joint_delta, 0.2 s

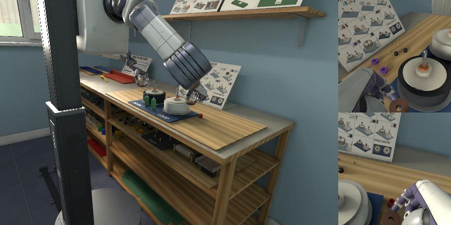R joints -8 62 -28 127 21 -44 76, 413 -223 915, 7 43 -90, 99 -16 0, 18, tips 16 23 124, 15 68 125, 7 45 65, -10 41 58, -21 41 52. L joints 4 62 -28 110 84 -44 -4, 418 233 914, -22 -38 -90, -87 50 0, 18, tips 16 -23 125, 15 -67 125, 7 -44 65, -10 -41 58, -21 -41 53. Torso joints 811. Base. Camera -333 -915 1208, 62 71 -33, 77 -64 5

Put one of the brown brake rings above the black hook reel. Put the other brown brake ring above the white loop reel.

R601465460549552398460485t500509498i501492498m500500499r500501499l501499500 L561479483567422448631485t501489497i502511497m500500500r500499498l500499499 B500500500
